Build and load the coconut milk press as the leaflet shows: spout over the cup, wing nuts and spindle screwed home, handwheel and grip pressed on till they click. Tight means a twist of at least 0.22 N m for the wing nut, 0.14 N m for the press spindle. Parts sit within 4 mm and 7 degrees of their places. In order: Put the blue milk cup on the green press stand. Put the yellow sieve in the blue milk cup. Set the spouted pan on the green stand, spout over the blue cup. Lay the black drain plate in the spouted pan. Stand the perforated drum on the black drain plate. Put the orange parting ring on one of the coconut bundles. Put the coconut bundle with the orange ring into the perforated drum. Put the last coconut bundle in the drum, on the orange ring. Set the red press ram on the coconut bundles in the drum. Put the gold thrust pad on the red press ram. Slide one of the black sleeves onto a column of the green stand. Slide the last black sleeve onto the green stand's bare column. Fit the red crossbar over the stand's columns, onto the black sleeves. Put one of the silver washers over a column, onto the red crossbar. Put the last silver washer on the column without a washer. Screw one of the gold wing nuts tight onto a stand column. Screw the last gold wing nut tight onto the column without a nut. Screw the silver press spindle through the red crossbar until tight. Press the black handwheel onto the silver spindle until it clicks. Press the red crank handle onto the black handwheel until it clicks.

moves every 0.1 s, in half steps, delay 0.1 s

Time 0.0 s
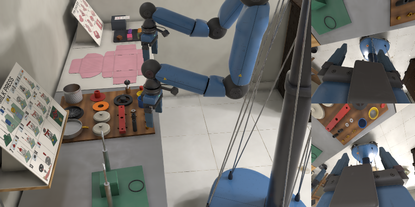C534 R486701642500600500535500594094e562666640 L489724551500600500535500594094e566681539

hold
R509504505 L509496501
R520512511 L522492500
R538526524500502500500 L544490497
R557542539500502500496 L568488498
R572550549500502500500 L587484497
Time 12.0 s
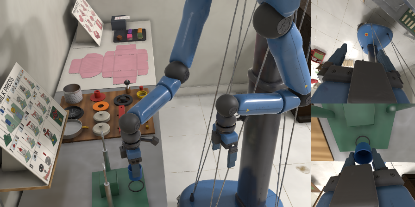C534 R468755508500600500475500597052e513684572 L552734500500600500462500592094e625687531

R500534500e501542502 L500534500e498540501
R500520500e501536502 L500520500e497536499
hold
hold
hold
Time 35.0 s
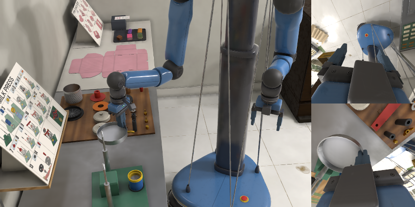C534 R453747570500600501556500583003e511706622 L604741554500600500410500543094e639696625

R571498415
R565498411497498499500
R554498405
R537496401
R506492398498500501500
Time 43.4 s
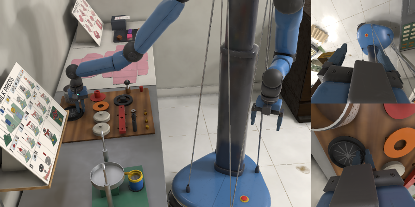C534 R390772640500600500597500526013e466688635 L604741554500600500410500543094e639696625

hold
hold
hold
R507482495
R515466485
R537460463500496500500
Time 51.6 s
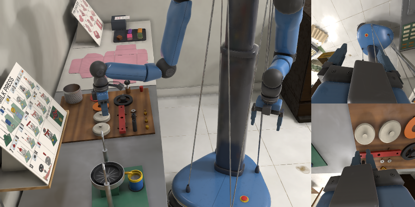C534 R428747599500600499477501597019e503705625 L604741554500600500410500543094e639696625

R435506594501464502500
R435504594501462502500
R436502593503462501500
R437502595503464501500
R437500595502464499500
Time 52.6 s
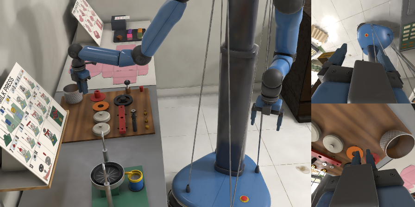C534 R394748650500600499420501560019e475694638 L604741554500600500410500543094e639696625

R456500572501472502500
R467502552501480502500
R479502532500488500500
R491502515500494500500
R497500503
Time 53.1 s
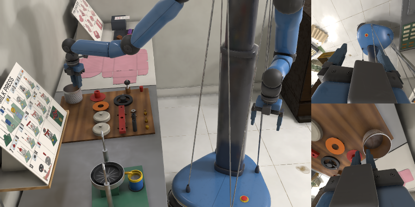C534 R385749665500600499410501543019e463684646 L604741554500600500410500543094e639696625

hold
hold
R500500500
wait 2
R500518500
R502538499
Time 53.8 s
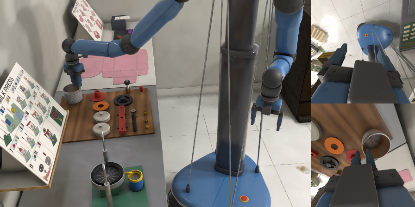C534 R385749665500600500410500543019e462683646 L604741554500600500410500543094e639696625

R502546499
R500546500
R500536500
R500520500
R500510500
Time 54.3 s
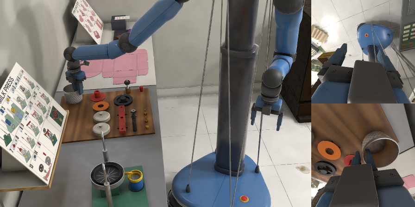C534 R385761665500600499410500543019e460681647 L604741554500600500410500543094e639696625

R500506500
hold
hold
R502500499500500500480
hold
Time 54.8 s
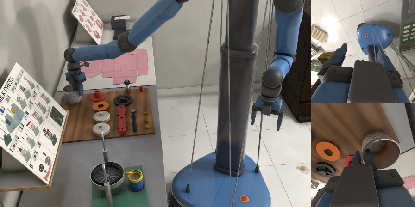C534 R385762665500600500410500543019e460681647 L604741554500600500410500543094e639696625

R500500500
hold
hold
hold
hold
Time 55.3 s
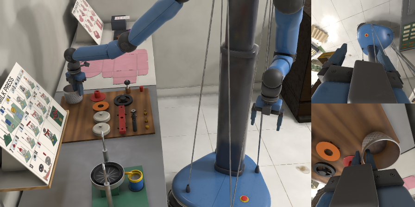C534 R385762665500600500410500543018e460681647 L604741554500600500410500543094e639696625

hold
hold
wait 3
R501484493
R501470482
R502466452
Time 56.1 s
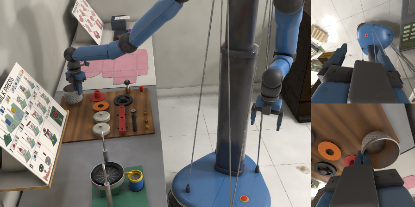C534 R385760664500600499410500543007e460682647 L604741554500600500410500543094e639696625

R508468419500498500500
R514472401
R520476397500498500500
R529482395500498500500
R535484399
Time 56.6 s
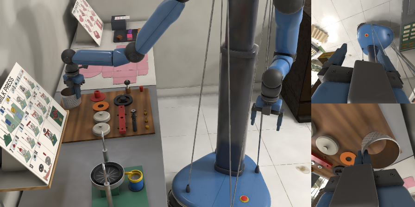C534 R389752640500600500409500542007e468689637 L604741554500600500410500543094e639696625

R540484402
R545486404500498500500
R552486405
R555486408
R559488411
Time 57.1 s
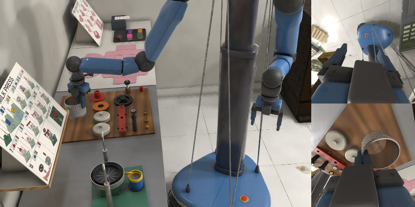C534 R401748613500600501409500541007e479696626 L604741554500600500410500543094e639696625

R564488413497498499500
R567488416
R568488418500498500500
R571488419
R571488419
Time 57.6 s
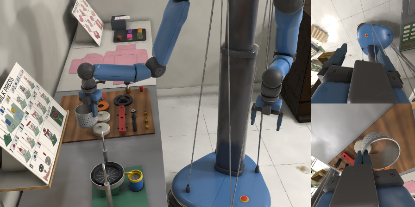C534 R419745590500600500408500539007e491701620 L604741554500600500410500543094e639696625

R573488420
R573488420500498500500
R573486420
R571486421497498499500
R571486421
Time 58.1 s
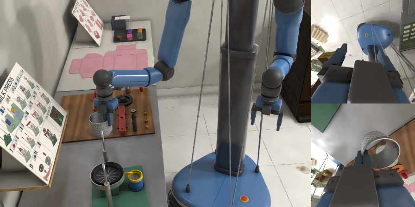C534 R440742568500600501408499538007e500703616 L604741554500600500410500543094e639696625

R571486419500498500500
R570486417500498500500
R567484416
R565484415
R561482410500498500500
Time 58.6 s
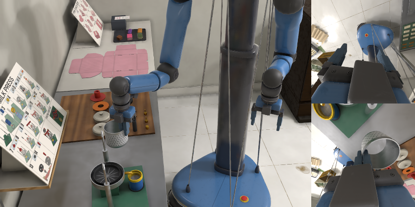C534 R459738546500600500407500537007e504703609 L604741554500600500410500543094e639696625

R550480406
R538476402
R517474400497498499500
R493474399
R464476407498498501500
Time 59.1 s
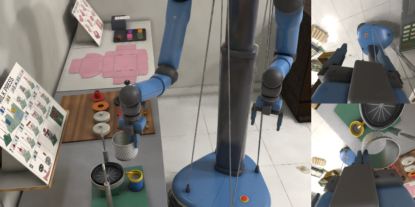C534 R469733519500600500407500536007e503696591 L604741554500600500410500543094e639696625

R442482416
R430496435
R434508454
R453518474498498501500
R474520489
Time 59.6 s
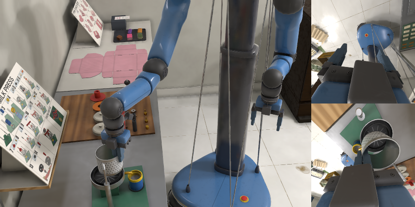C534 R454732501501600500406500535007e492678573 L604741554500600500410500543094e639696625

R488516498
hold
R496500502
hold
hold
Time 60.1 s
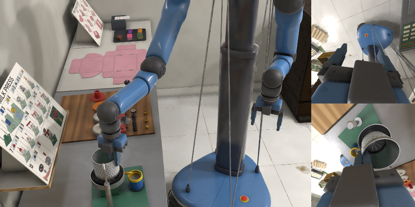C534 R452735500500600499406500534007e490675571 L604741554500600500410500543094e639696625

R500498500501500502500
hold
hold
hold
R498504501501500502500
R497512499502500504500
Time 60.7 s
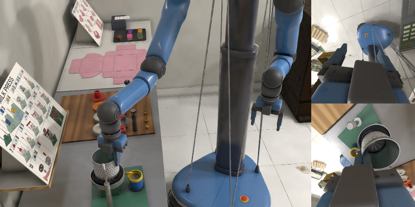C534 R452735500500600500406500534007e490675571 L604741554500600500410500543094e639696625

R497514499502500504500
R500512500
R501512502
R501512502
R500510500
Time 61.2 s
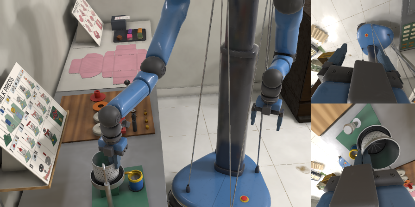C534 R452739500498600501406498534007e490675570 L604741554500600500410500543094e639696625

R500510500
R500508500
R500504500
hold
hold
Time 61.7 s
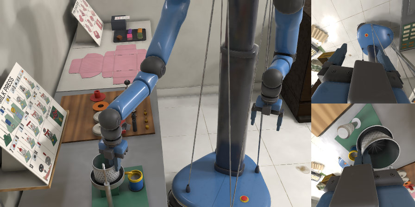C534 R451742500498600501406498534007e490675570 L604741554500600500410500543094e639696625

R501500502500500500513
hold
hold
hold
R500496500
R500478500499500498500
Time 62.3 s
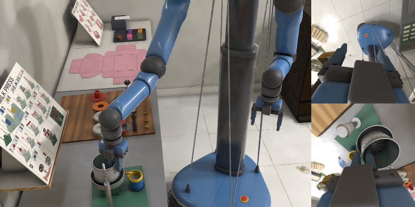C534 R451742500498600501406498534020e490675570 L604741554500600500410500543094e639696625

R501456502498500496500
R502434516
R505422535499502498500
R506448569501514497500
R507484597502526499504
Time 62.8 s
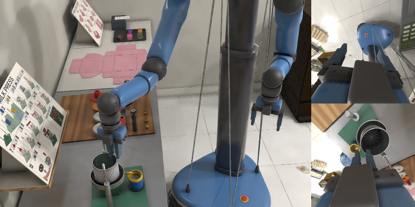C534 R452727505500600499407500536020e490679574 L604741554500600500410500543094e639696625

R505516608502530499500
R502530610502532499515
R498538607502534499500
R496542606500534500517
R491542605500532500500
